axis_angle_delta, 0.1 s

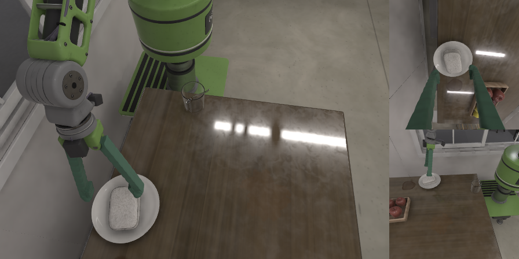R 81 -797 142, 7 -27 -96, 97 25 0, 104. Camera 345 -920 742, -13 48 -87, 98 19 -5

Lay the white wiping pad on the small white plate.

position: 0.0 0.2 0.6; rotation: 0.99 -0.10 0.11 0.5
